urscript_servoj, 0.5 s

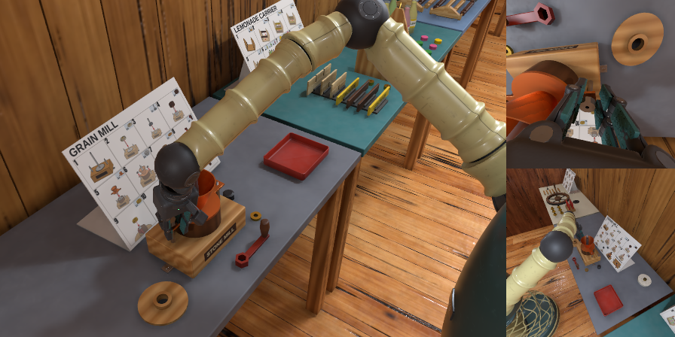R joints 127 16 52 95 -72 -69 -75, 803 -8 147, 25 -18 -95, 62 78 1, 25. Torso joints 557. Base. Camera 398 615 903, 25 -73 -63, -95 -33 0
servoj([2.2151, 0.2715, 0.9138, 1.6523, -1.2627, -1.2023, -1.3139])
rq_move(198)
set_torso([0.557])
set_base([0.000, 0.000, 0.0000])

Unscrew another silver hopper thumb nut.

servoj([2.2126, 0.2001, 0.8781, 1.5618, -1.1653, -1.2793, -1.0891])
rq_move(166)
set_base([0.000, 0.000, 0.0008])
